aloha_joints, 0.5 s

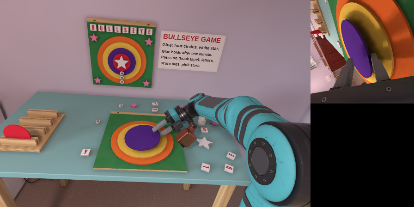R joints -15 0 117 52 86 150, 505 304 54, -41 71 -58, 29 -50 -82, 36. Camera -145 188 600, 84 18 -52, 25 -96 8
[-0.266, -0.003, 2.046, 0.914, 1.493, 2.612, 0.33]

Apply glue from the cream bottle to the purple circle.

[-0.213, 0.011, 2.032, 0.891, 1.530, 2.584, 0.33]
